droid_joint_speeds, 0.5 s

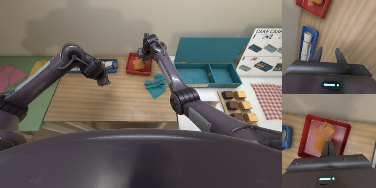R joints 44 -10 -13 49 -15 -71 19, 707 -19 77, 35 15 -92, 23 -97 -6, 3. L joints 44 48 -48 112 -84 -45 58, 507 201 126, 44 0 -90, -87 -26 -42, 44. Torso joints 763. Base. Head 0 62. Camera 121 2 655, 47 0 -88, 0 -100 0

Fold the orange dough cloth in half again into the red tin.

[-0.01, -0.01, 0.01, 0.07, 0.00, -0.04, 0.02, 1.00, 0.00, 0.00, 0.00, 0.00, 0.00, 0.00, 0.00, 0.60, 0.000, 0.000, 0.000, 0.000, 0.00, 0.00]
